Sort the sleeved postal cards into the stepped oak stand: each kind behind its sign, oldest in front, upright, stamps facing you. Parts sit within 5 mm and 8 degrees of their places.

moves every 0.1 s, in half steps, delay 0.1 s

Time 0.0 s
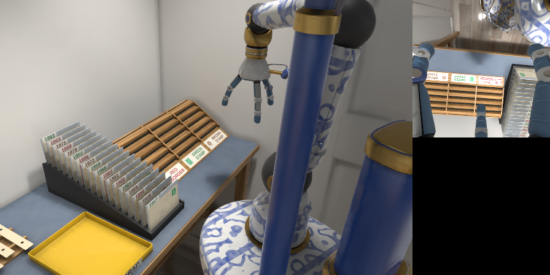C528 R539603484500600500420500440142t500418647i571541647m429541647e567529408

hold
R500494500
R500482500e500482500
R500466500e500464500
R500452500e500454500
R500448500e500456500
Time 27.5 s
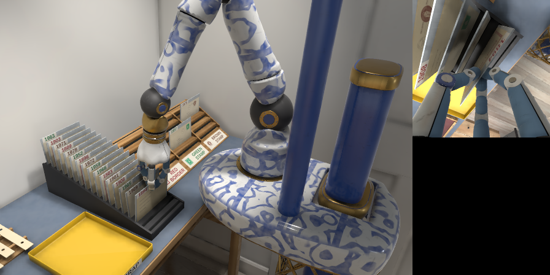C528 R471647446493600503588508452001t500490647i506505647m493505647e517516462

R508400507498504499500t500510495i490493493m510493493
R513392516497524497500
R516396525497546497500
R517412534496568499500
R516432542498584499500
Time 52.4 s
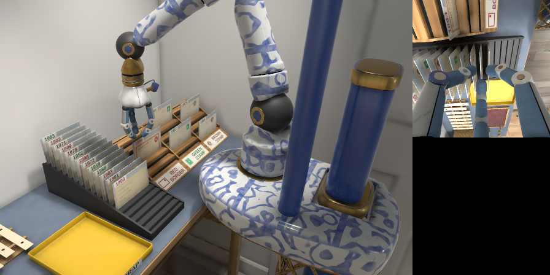C528 R456623472501600498555497417018t500483647i515508647m486509647e524517479

R493568427502438505500
R494568447502460505500
R497558469500480504500
R500534487
hold
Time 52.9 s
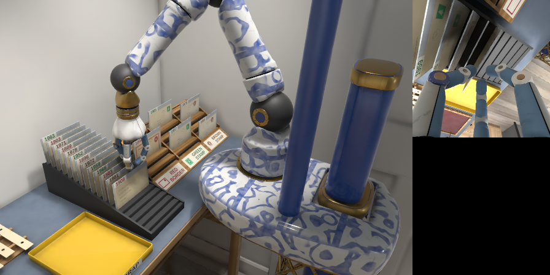C528 R455639456499600500588501452018t500483647i515508647m486509647e511522480

hold
R502498501500500500500
R500502500502500501500
R501512496505500508500
R505524493509500516500t500501499i499499499m501499499
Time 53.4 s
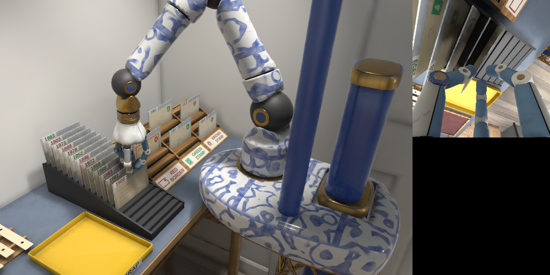C528 R455641455498600500588502452018t500483647i515508647m486509647e510523480

R507524492506500513500t500505498i494497497m505497497
R509518493t500503500i498499500m502499500
R508514496t500504501i497498501m503498501
R505512498t500503501i498499501
Rt500505500i496498500m504498500
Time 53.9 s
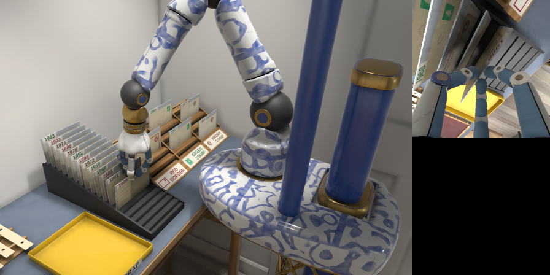C528 R456646454491599504587510452011t500487646i512507646m488507646e510522476

R499502502t500505500i495497500m505497500
R497498501t500501500m505497500
R499496502i495497500m500499500
R500492500t500503498i498498498m502498498
R502484501t500508496i495496496m506496496
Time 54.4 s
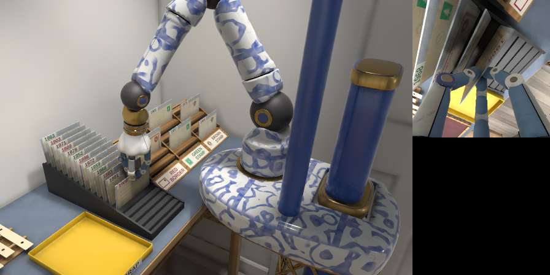C528 R456647454491599504587510452004t500489648i508505648m492505648e509522476

R503468499t500511495i491494493m511494493
R503450499500502500500t500511495i489493493m511493493
R510426502500506500500
R519406505498514499500
R530398511496536499500
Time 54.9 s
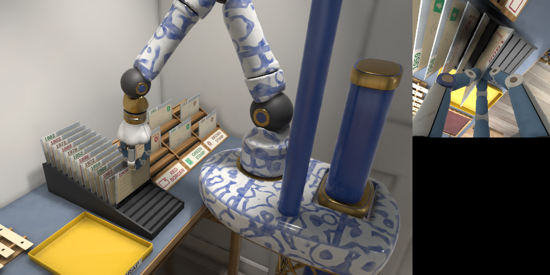C528 R457636454490599505586511451000t500491647i506505646m494505646e518518474

R532402518497562497500
R526414527496578499500
R518426537496586499500
R507440550496590499500
R495452560496590499500
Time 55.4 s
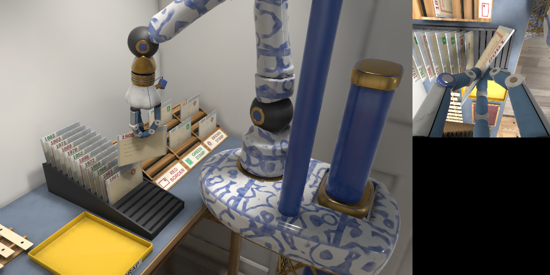C528 R464613460494600506548508413000t500492647i506505646m494505646e539510459

R484462566498590499500
R478470569498590499500
R471478570499588502500
R467484571499588502500
R467490571499588502500
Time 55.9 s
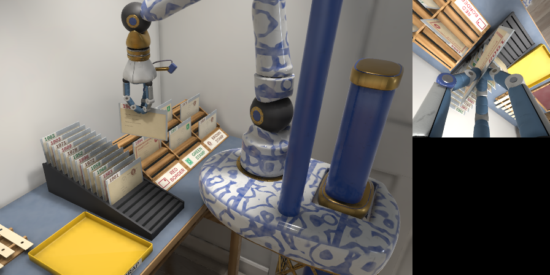C528 R460603477499600506470506405000t500492647i506505646m494505646e536511464

R465494570499590502500
R463500570501588503500
R461504569501588503500
R462512567500588504500
R462518567500590504500
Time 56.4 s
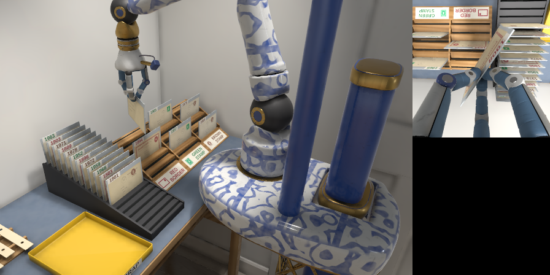C528 R450602495503600505411504455000t500492647i506505646m494505646e525516477

R463526565503590503500
R462538561503588503500
R464556557503576503500
R468568552503562503500
R478564537503540503500e470532529
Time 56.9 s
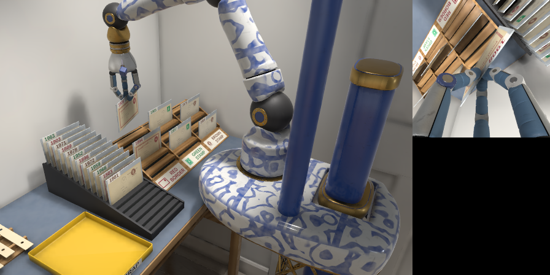C528 R440611511504600503405503531000t500492647i506505646m494505646e512524486

R489550517503518503500
R499526504
R500510500i491493494m509493494
hold
hold
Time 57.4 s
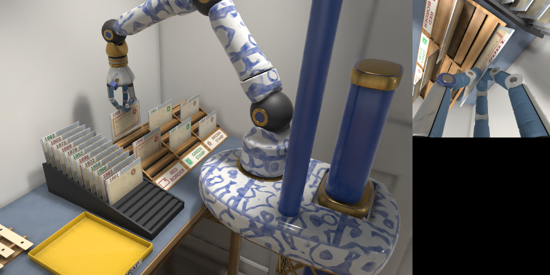C528 R437622516503600504412501548000t500492647i506505646m494505646e508529490

R502502501498500499500
R502506501496502499500
R500512500
R500514500
R499514497
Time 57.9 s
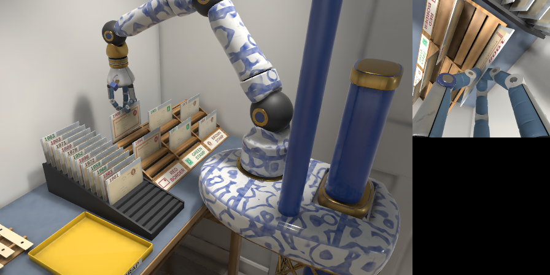C528 R437623516504600502413502549000t500492647i506505646m494505646e507530491

R499512497
R499510497498500499500
R500510500497500501500
R502512505498498510500
R505512510500498517500
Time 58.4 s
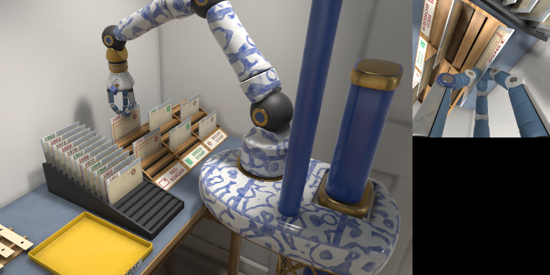C528 R437627516504600501413503549000t500492647i506505646m494505646e506531492

R503510510504500518500
R498510506505500515500
hold
hold
R500500500499500502500
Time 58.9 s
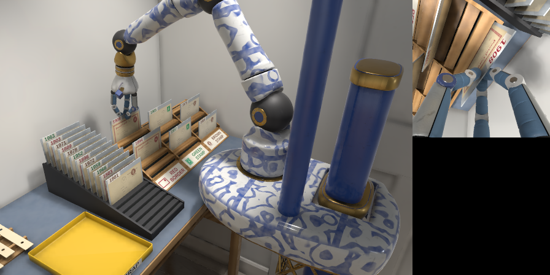C528 R437629518491600504413491548000t500492647i506505646m494505646e510528492

hold
hold
R497500501m510493494
Rt500505497i495496496m506495496
R497498501t500497499i503500499m498500499
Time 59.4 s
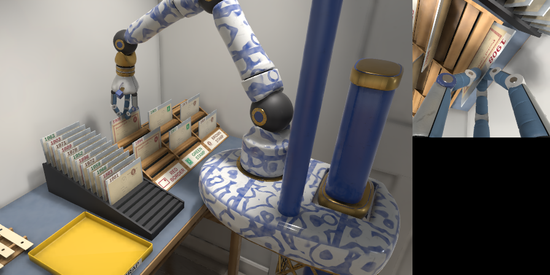C528 R437629518491600503413490548000t500492647i506505646m494505646e511528492

R499494502t500492500i508503500m492503500
R500482500t500492500i509503501m491504501
R501466496t500493500i508504501m492503501
R503448480501500498500t500498500i503502501m496502501
R507438460m499500500
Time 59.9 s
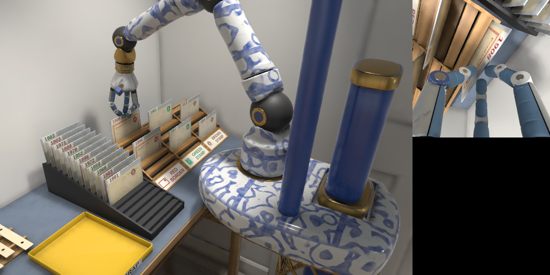C528 R437625518491599503413490548017t500483646i514508646m486508646e512527491

R511448430499500497500
R518470406
R520492394499500497500
R519508392497500497500
R519522394497500497500
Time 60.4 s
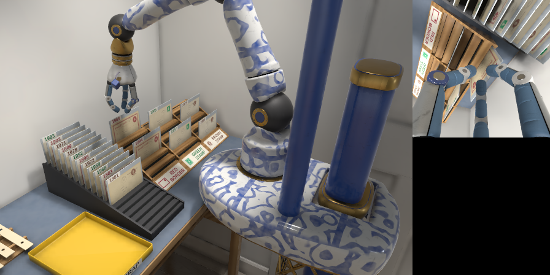C528 R440615499492600504413491548019t500483646i515509647m485509647e518519480

R518532396497500497500
R519540398
R518548402499500497500
R517558410497500497500
R513566419497500497500
